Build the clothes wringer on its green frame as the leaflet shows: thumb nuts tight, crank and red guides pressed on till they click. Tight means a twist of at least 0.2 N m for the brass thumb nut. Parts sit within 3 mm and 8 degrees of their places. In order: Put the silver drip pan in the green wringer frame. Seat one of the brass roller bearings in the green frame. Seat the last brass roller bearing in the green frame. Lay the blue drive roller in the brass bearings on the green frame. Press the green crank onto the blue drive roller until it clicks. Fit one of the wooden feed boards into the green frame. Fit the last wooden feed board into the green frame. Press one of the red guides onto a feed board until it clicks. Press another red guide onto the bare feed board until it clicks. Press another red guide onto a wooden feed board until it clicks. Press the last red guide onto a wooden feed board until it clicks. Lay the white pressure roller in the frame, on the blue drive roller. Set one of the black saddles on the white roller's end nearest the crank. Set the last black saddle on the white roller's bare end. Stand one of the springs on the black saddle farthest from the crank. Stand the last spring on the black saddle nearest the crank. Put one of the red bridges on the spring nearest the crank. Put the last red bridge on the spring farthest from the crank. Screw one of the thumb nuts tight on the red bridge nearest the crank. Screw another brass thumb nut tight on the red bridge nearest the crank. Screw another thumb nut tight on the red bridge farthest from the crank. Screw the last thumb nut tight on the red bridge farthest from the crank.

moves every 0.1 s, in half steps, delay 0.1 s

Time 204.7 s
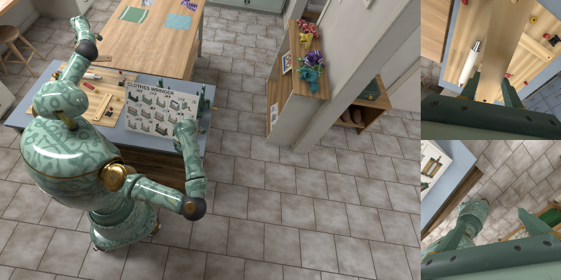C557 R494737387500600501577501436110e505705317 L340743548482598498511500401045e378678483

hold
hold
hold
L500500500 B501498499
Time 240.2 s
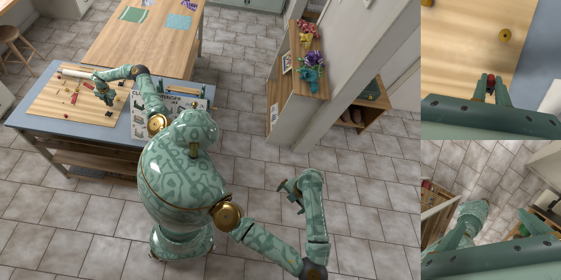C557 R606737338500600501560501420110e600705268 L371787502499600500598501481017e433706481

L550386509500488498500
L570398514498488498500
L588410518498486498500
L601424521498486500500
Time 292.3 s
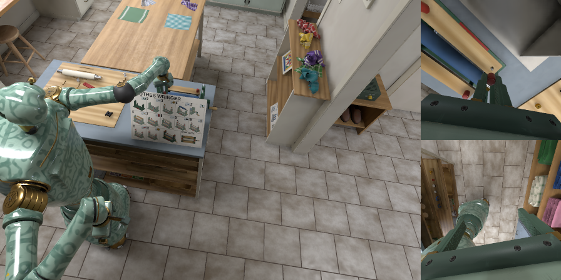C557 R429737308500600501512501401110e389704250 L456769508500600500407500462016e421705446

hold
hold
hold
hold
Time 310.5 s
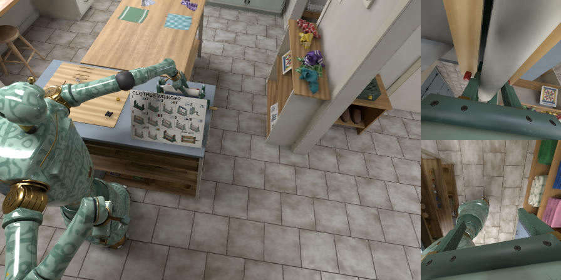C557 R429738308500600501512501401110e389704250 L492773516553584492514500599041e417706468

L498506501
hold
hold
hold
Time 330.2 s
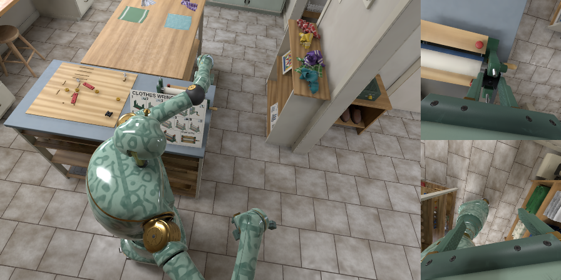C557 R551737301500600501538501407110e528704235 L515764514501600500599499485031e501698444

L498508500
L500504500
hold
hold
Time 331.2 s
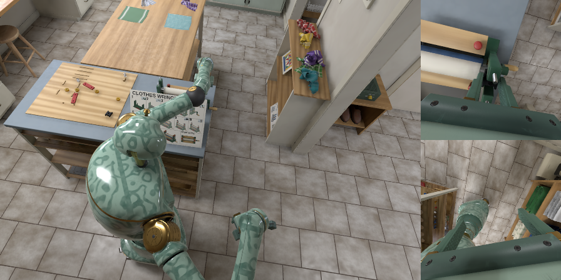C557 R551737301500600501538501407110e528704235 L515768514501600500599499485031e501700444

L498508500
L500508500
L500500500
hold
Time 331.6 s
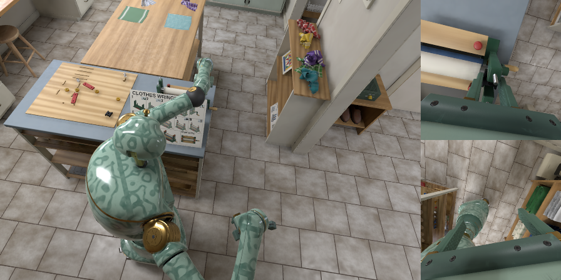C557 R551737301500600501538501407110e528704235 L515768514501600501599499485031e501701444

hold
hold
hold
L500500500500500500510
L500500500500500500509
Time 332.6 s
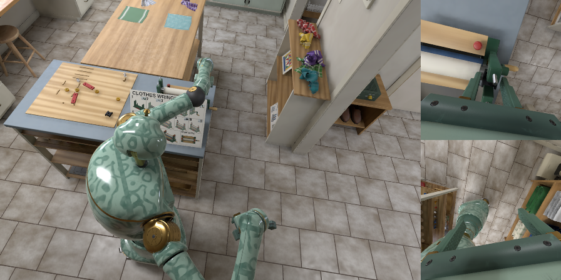C557 R551737301500600501538501407110e528704235 L515767514501600500599500485040e501701444

L467420501500480500500
L431422502500460500500
L395446506498446500500
L374470507498440500500
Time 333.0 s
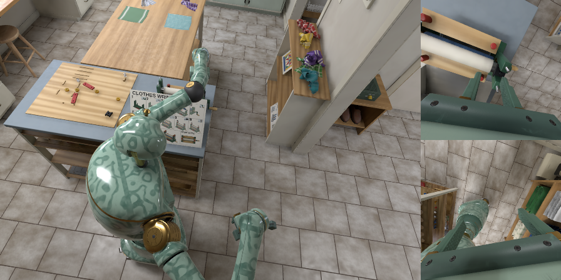C557 R551737301500600501538501407110e528704235 L505752515501600501600499504040e500692443

L366486507498438500500e477472518
L366492505500436500500
L365494501498436500500
L366494497499436502500
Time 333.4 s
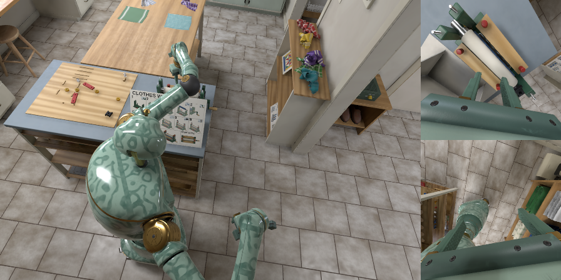C557 R551737301500600501538501407110e528704235 L474748517501600500584499554040e493685448

L365496493499438502500
L366496488500438502500
L366494482500436502500
L367492478500436502500e450486542
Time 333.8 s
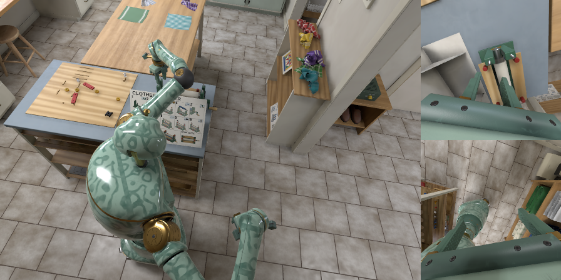C557 R551737301500600501538501407110e528704235 L446747515501600500552499586040e486683456

L368494471499438502500e448486541
L369494467499438502500
L371494465500438502500
L373494460500438502500
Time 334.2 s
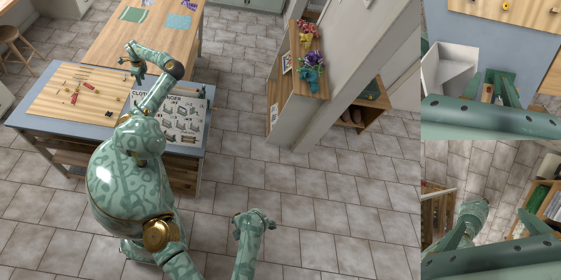C557 R551737301500600501538501408110e528704235 L418746508501600500508500600040e474680465

L374494454498436500500
L376496451498436500500
L379510448500438502500
L383528447500438502500
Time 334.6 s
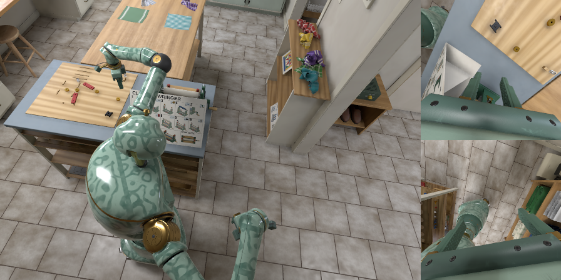C557 R551737301500600501538501407110e528704235 L395745500501600500468501595040e462680471

L401560453499436502500
L422590465499436502500
L445612476499438502500
L463622484499440504500
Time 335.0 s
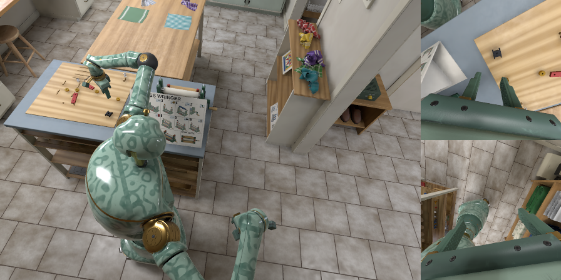C557 R551737301500600501538501407110e528704235 L375760491501600500428501570040e445686479

L479612490501446504500
L490592494500456502500
L495564497500468502500
L498542500500480502500
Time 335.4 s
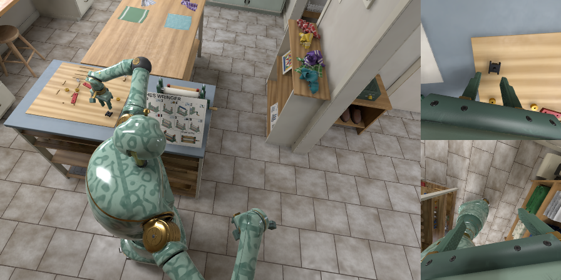C557 R551737301500600501538501407110e528704235 L371782489501600500408501539040e436695483

L500522502500490502500
hold
hold
hold
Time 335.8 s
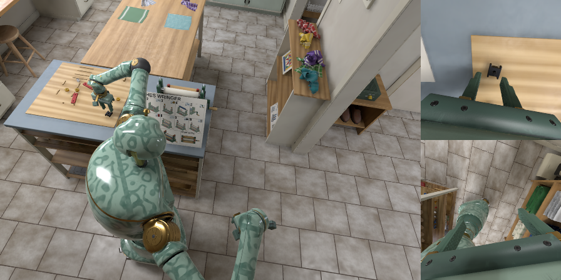C557 R551737301500600501538501407110e528704235 L371786489500600500405500533040e435697483

L491508504500500500508
L485520508
L489536505
L495544503
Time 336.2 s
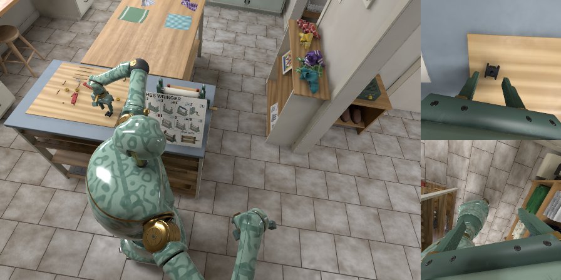C557 R551737301500600501538501408110e528704235 L369789490500600500406500533048e433699484

L498540500
L500530500502502500500
L500520498
L500512498500500500500
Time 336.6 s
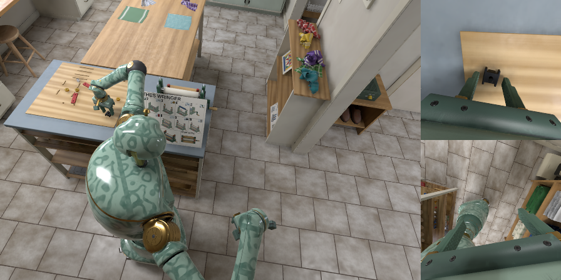C557 R551737301500600501538501407110e528704235 L369797490501600500406501533048e428702484

L500506500
hold
L500500500
hold
L500498500500500500460
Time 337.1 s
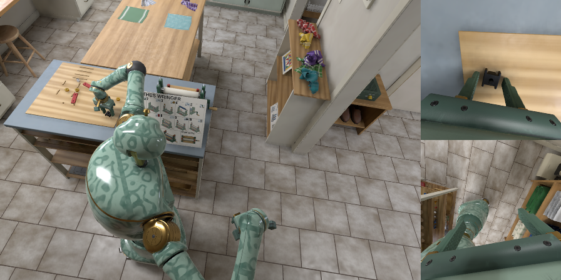C557 R551737301500600501538501407110e528704235 L369798490500600500406500533048e428703484

L500498500500500500460
L500500500500500500463
hold
L500496500
L500480500
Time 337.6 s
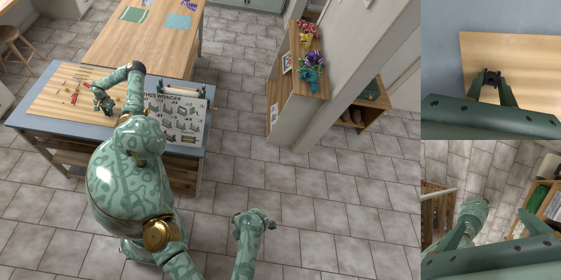C557 R551737301500600501538501407110e528704235 L369798490500600500406500533031e428703484

L500460500
L498450499
L498450499
L498462500
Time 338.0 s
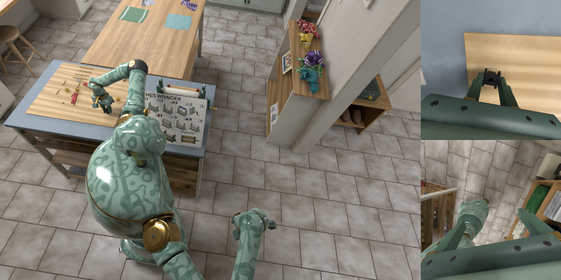C557 R551737301500600501538501407110e528704235 L369790490500600500406500533031e431700484

L500474500
L500488500
hold
hold
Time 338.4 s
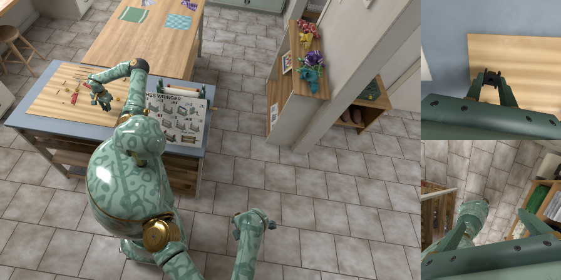C557 R551737301500600501538501407110e528704235 L369786490500600500406500533031e433698484

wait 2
B499501500
B496503498
B491505496
B486508495
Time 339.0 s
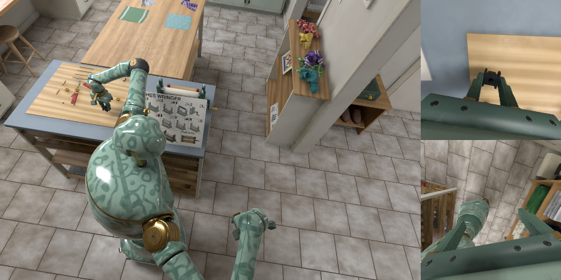C557 R550738301500600501538501407110e525704235 L369786491500600500406500534031e432698484

B482511493
B478514491
B474517489
B470520488
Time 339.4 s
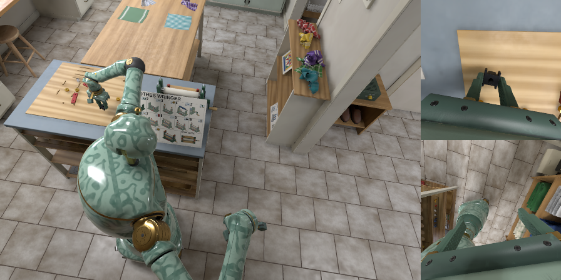C557 R541738301500600501536501407110e516704235 L363786494500600500406500535031e427698485

B466522487
B463524486
B460525484
B458527483
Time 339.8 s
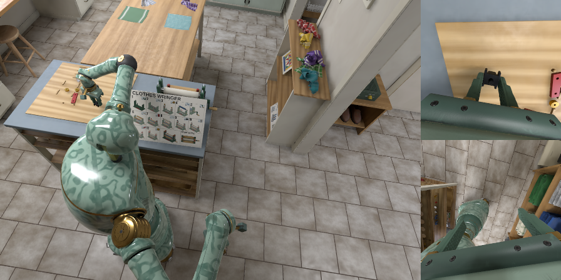C557 R520737300500600501532501405110e489704235 L351786501500600500408500539031e412698491

B457528483
B455529482
B454530482
B454530482
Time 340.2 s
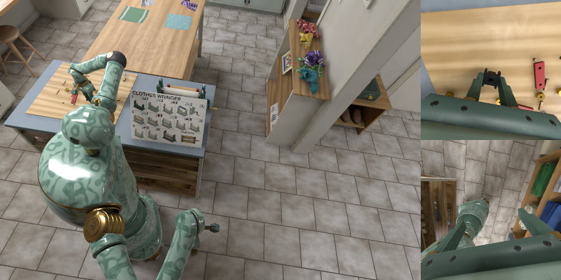C557 R499737301500600501527501404110e468704237 L339786509500600500410500543031e402698495

B454529482
B455529482
B456529482
L500498500 B458528483
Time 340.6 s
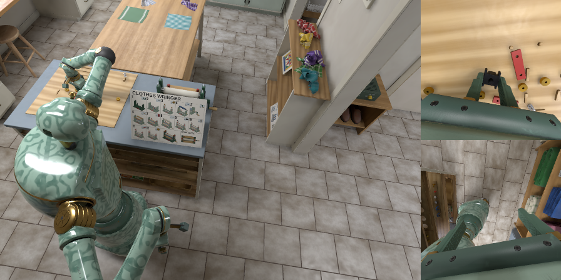C557 R474737302500600501522501403110e440704240 L325786518500600500412500548031e387698501

B460526484
B462524485
B465522486
B469520487
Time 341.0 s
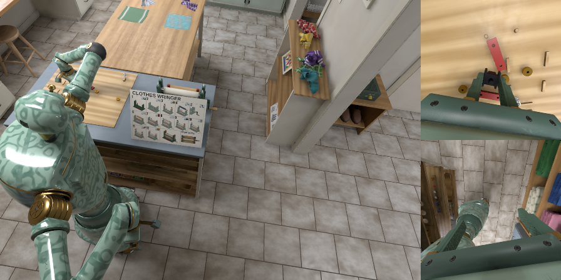C557 R452737305500600501517501402110e414704245 L314786528500600500415500552031e375698508

B472518489
B476515491
B481512492
B485509494
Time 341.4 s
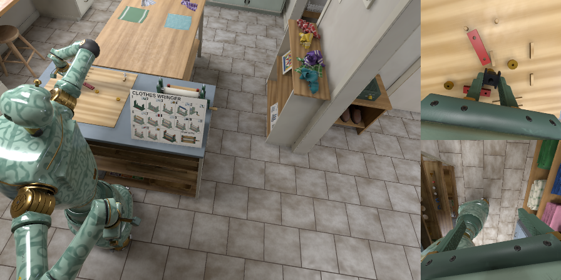C557 R436737307501600501514501401110e397704248 L306786535500600500417500555031e366698513

B489507496
hold
hold
hold
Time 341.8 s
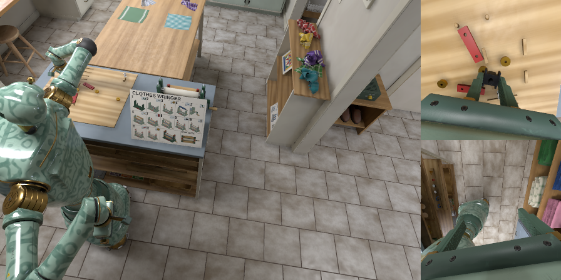C557 R430737308501600501513501401110e390704250 L303786538500600500417500556031e363698515

hold
hold
hold
hold
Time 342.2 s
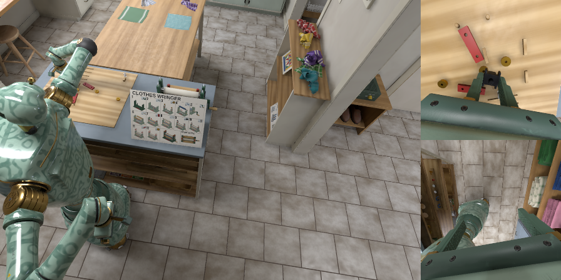C557 R430737308500600501513501401110e390704250 L303786538500600500417500556031e363698515

hold
L528490497500516500500
L561480495500534500500
L593470491500548500500
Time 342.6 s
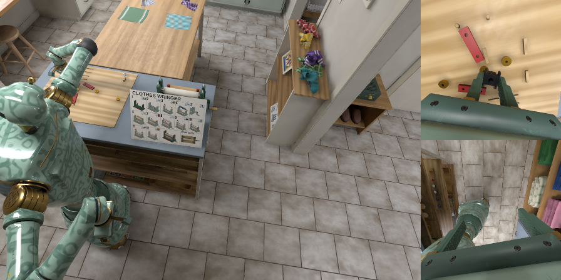C557 R430737308500600501513501401110e391704250 L305785537500600500420500560031e365697514

L610464489500558500500
L617462490499564498500
L619462489499564498500
L619462489499564498500
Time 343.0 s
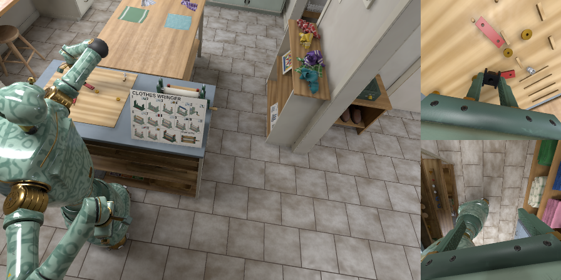C557 R431737308500600501513501401110e391704250 L327778536500600501450499587031e383690504

L619464489499564498500
L619464489497564499500
L619464489498564501500
L620462491500564500500
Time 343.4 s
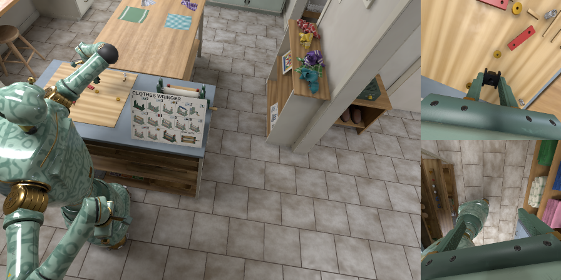C557 R431737308500600501513501401110e391704250 L356770532500600500500500600031e403684483

L620462491499564498500
L620464491499564498500
L621464492499564498500
L621464492499564498500e514484445
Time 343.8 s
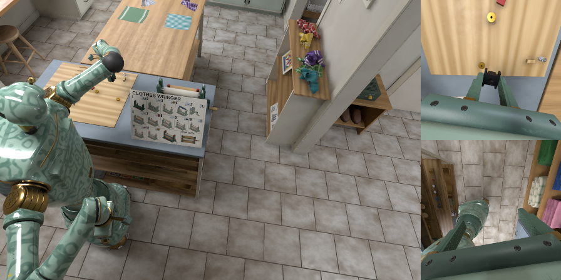C557 R431737308500600501513501401110e391704250 L381763530499600500546500589031e410682467

L620464491499564498500e509484452
L620466491499564498500e508490460
L621466492501564497500e506496469
L621466492499564498500e505500479
